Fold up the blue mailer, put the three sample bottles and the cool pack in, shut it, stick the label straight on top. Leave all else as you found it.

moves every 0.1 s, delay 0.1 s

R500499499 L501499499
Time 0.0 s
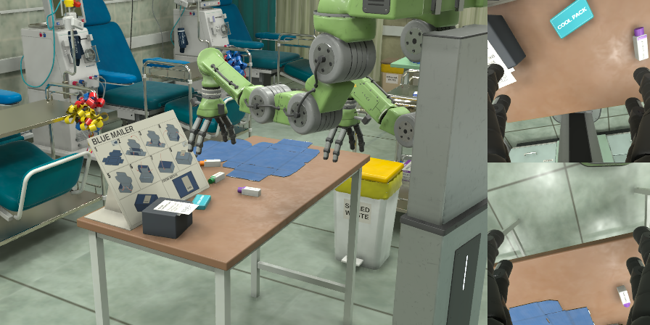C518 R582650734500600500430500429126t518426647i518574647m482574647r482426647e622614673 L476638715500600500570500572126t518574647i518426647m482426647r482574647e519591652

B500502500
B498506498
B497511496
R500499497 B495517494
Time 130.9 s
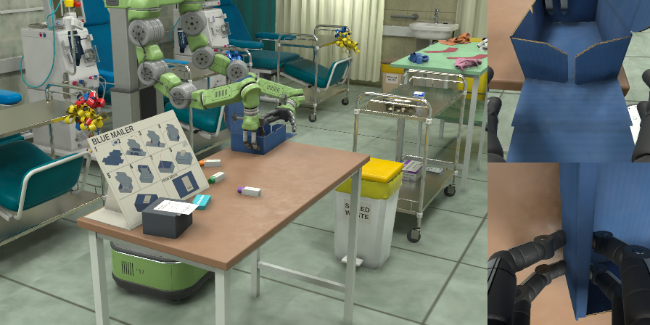C518 R512686863510598516543481588003t518493643i518512642m482511642r482492643e439639887 L539682933459535416411506546126t519580643i518419643m482419643r482584641e494631991

L507494512493511478500t500493502i500512502m500511502r500488504
L508494511493512477500t500495500i500511500m500511500r500487501
L508495511494512478500t500495500i500511500m500511500r500488500
L508495511494512478500t500495500i500510500m500511500r500489500
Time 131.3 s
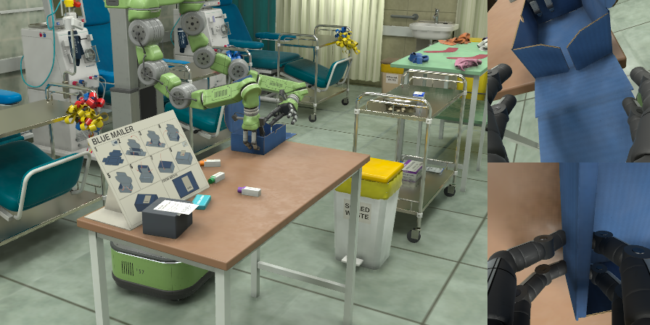C518 R512686863510598516543481588003t518493643i518512642m482511642r482492643e439639887 L542679939458541419426537557119t519570647i518435647m482434647r482568647e496630993

L509495511494512478500t500492500i500511500m500512500r500489500
L509496510494512478500t500491500i500511500m500512500r500489500
L510496510495513478500t500491500i500510500m500511500r500489500
L511496510495513478500t500491500i500511500m500512500r500489500
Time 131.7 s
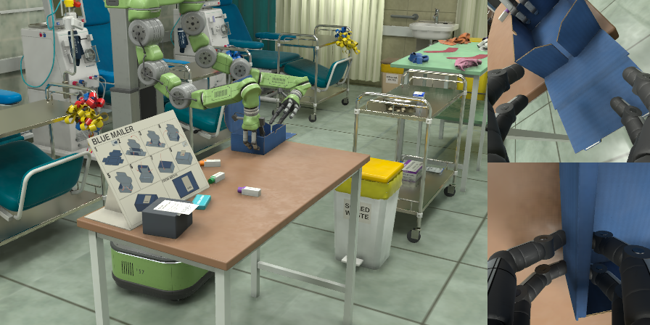C518 R512686863509598516543481588003t518493643i518512642m482511642r482492643e439639887 L546677945458547422454562563097t519561647i518448647m482448647r482555647e497630994

L511497510495513478500t500491500i500511500m500512500r500489500
L512498510496513478500t500491500i500511500m500512500r500489500
L512499509497513479500t500490500i500512500m500512500r500488500
L513499508497513479500t500490500i500512500m500512500r500488500
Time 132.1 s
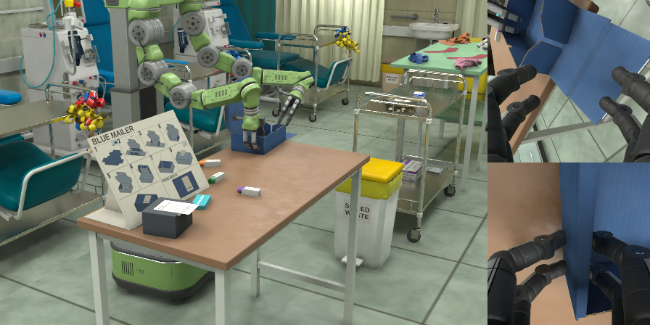C518 R512686863509598516543481588003t518493643i518512642m482511642r482492643e439639887 L550676949460555426489577563073t519550647i518461647m482462647r482542647e500629995

L514500508497512479500t500490500i500512500m500511500r500488500
L514504507498511480500t500490500i500506500m500505500r500489500
L508515504499507488500t500488500i500505500m500504500r500494500
L503526500t500487500r500496500
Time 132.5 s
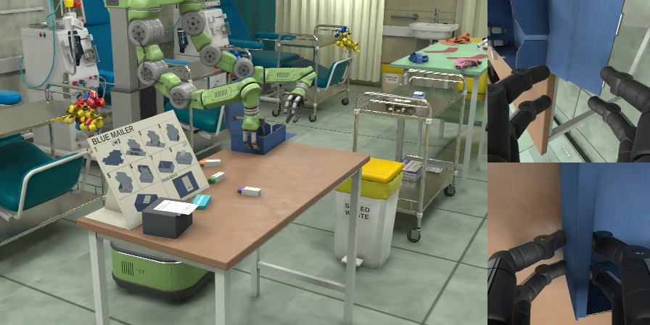C518 R512686863509598516543481588003t518493643i518512642m482511642r482492643e439639887 L556677953465563431524578558048t519538647i518474647m482474647r482528647e502630996

L500532499t500496499i500506499m500506499r500494499
L500530499t500489496i500518494m500518494r500482494
L500519499t500497499i500502499m500502499r500497499
L500507499501500499500i500495501m500496501r500504501
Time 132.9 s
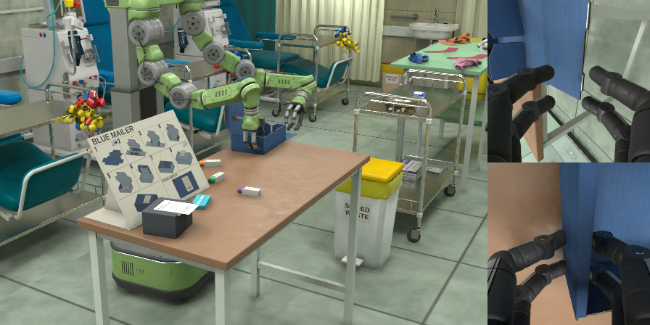C518 R512686863509598516543481588003t518493643i518512642m482511642r482492643e439639887 L557689954465564431528577557031t519527646i518480646m482480646r482520646e504632996

Lm500490503r500510503
Lt500501501
hold
hold
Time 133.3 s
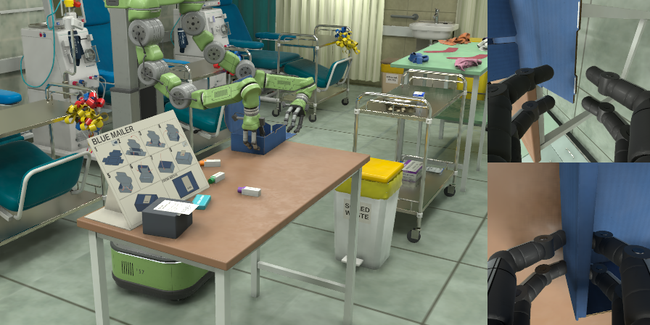C518 R512686863509598516543481588003t518493643i518512642m482511642r482492643e439639887 L557690954466564432529576558033t519525646i518476647m482476647r482524647e504632996

hold
L501499499
hold
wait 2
R498513502 L496510490
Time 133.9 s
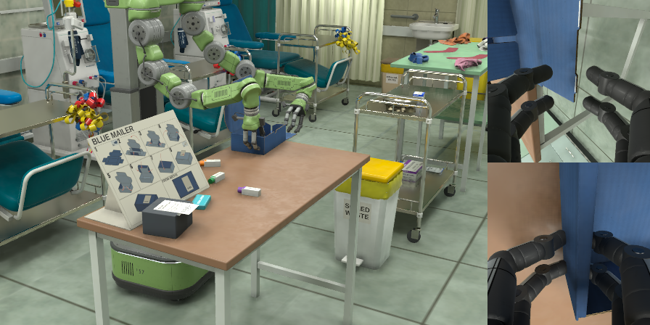C518 R512686863509598516543481588003t518493643i518512642m482511642r482492643e439639887 L557690954466564432529576558033t519525647i518476647m482476647r482524647e504632996

R498513503 L492518480
R499513504 L488514475
R499513505 L489503475500500500500
R499513505 L489493476
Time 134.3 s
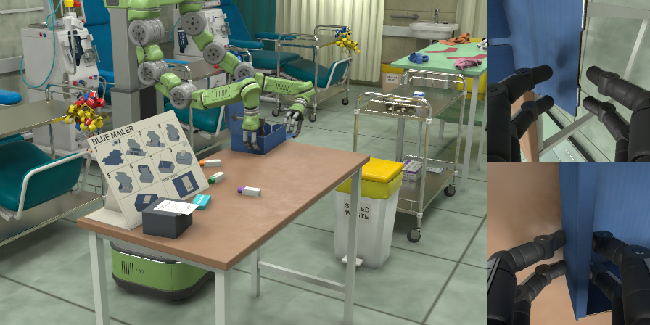C518 R512686863509598516543481588003t518493643i518512642m482511642r482492643e439638887 L554695947466564432529576558033t519525647i518476647m482476647r482524647e501634993

R500513506 L490486479
L492480484
L495477488t500499500
L497475491500500500500
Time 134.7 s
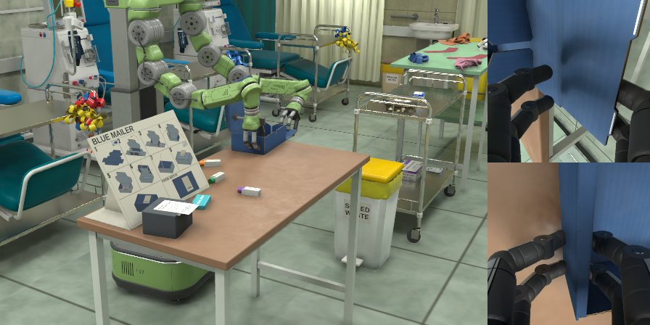C518 R513686863509598516543481588003t518492643i518511642m482511642r482492643e439638887 L550689938466565432529576558034t519525647i518476647m482476647r482524647e496638989

L496475491501500500500
L495475489503500499500e494500495
L494476486503500499500t500498500e494501493
L492478484503501499500r500498500
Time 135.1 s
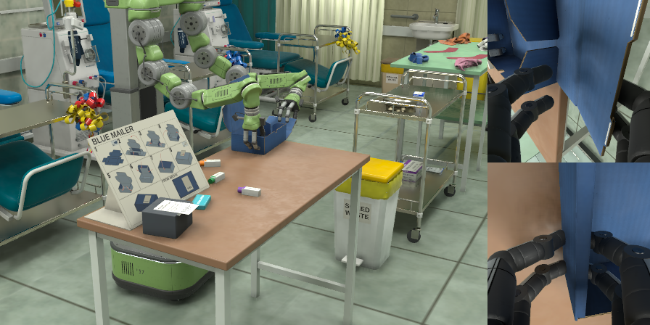C518 R513686863509598516543482588003t518492643i518511641m482511642r482492643e439639887 L548679935467567433530574560035t519526647i518476647m482476647r482526647e493637988

L491479482503501499500t500497500r500497500
L491482480503500499500
L491484481503500499500
L494491488t500498499r500498499
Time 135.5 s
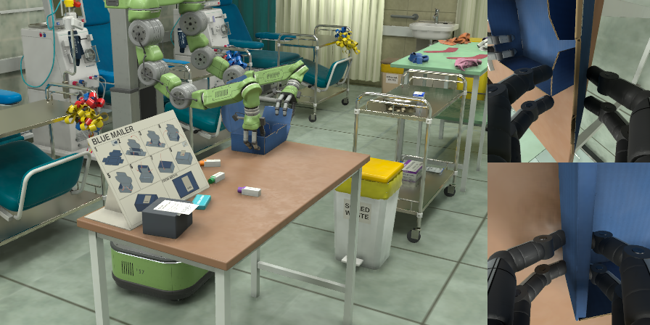C518 R513686863509598516543482588003t518492643i518511641m482511642r482492643e440639887 L544670928469571437532570564033t518524647i518476647m482476647r482525647e490636984

L499497496
hold
hold
hold
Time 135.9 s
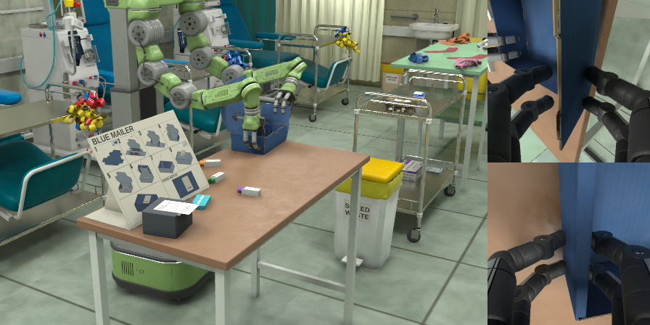C518 R513686863509598516543481588003t518492643i518511641m482511642r482492643e440639887 L543667925469572438532569565032t518523646i518476647m482476647r482524646e489636983

Lt499500500
Lt499500500
Lt500501500r500500501
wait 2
L497495491501500499500r500499500
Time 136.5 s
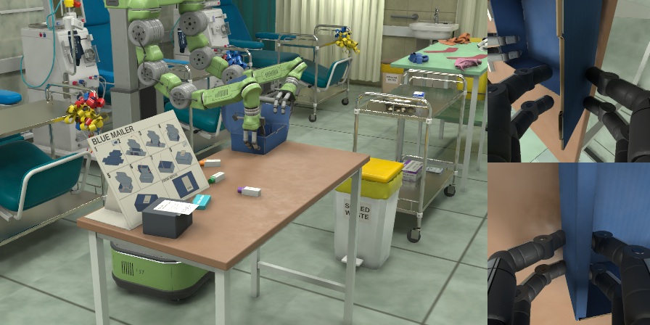C518 R513686863509598516543481588003t518492643i518511641m482511642r482492643e440639887 L543667925469572438532569564033t518525646i518476647m482476647r482525647e490636983

L492491481502501499500
L489490476502501499500r500499499
L489490476501500500500
L490488478497500504500
